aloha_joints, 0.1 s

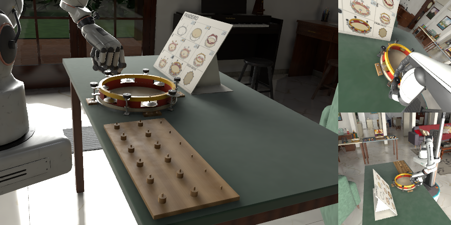R joints -50 55 63 -63 99 96, 582 417 54, 0 0 -100, 40 -91 0, 6, tips 22 47 154, 26 83 156, 9 64 89, -14 61 80, -31 59 72. Torso joints 489. Base. Camera -70 -664 426, 62 69 -38, 76 -65 6
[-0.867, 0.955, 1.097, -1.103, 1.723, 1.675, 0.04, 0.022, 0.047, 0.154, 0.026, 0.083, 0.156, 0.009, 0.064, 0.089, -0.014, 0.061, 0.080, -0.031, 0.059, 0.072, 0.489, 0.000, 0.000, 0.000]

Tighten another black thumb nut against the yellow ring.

[-0.867, 0.953, 1.100, -1.102, 1.722, 1.679, 0.00, 0.026, 0.055, 0.151, 0.027, 0.076, 0.153, 0.009, 0.064, 0.089, -0.014, 0.061, 0.079, -0.031, 0.059, 0.072, 0.489, 0.000, 0.000, 0.000]
